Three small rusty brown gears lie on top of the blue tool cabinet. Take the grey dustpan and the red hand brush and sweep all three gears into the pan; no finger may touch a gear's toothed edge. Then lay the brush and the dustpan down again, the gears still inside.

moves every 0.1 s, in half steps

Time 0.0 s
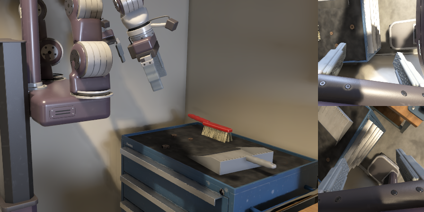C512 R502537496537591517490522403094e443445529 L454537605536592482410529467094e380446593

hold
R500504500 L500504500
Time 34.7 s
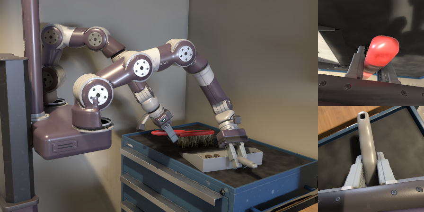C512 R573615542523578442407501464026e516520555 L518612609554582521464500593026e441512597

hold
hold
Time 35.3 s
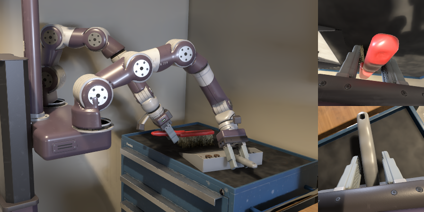C512 R573615541523578442407500464046e516520555 L518611608553582521464500593046e441512597

hold
hold
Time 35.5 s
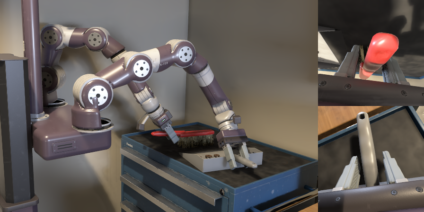C512 R573615541523578441407500464046e516521555 L518611608553582521464500593046e441512597

R495488504500500500510 L494490498500500500510
R492472512 L489474498
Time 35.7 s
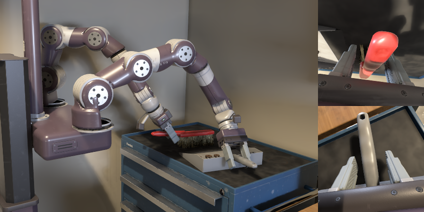C512 R573614542523578441407500464056e516520555 L518610608553582521464500593056e441511596

R489452521500500500510 L483454496498500499510
R485436531 L477440492
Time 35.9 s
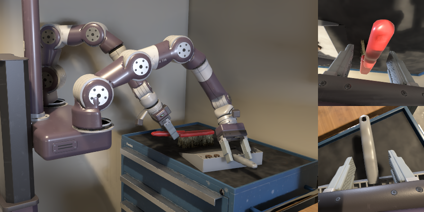C512 R572609545523578441407500464066e514517556 L516605608554582521464500593066e439507596

R483426534 L472432492500500500500
R484426532 L474430493
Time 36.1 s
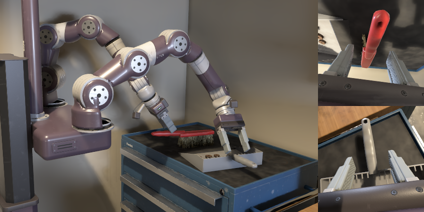C512 R570601548523578441407500463066e511513557 L513598607554582521464500593066e436501596

R486434529 L478436493
R490448522 L483452494
